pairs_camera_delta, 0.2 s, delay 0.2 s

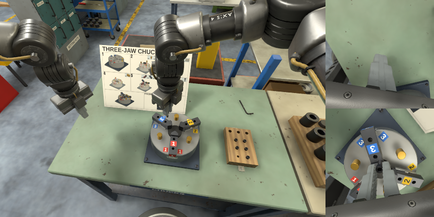R 18 7 596, 0 62 78, 64 -60 48, 12. L -293 21 595, 0 62 78, 62 -62 49, 0. Base. Camera 652, 0 -62 -78

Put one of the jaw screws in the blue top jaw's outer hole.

R: position x=-36 y=-5 z=+18 rotation rx=+0.6 ry=-0.7 rz=-1.3 grip=-12 | base forward=+0 left=+0 turn_left=+0.0
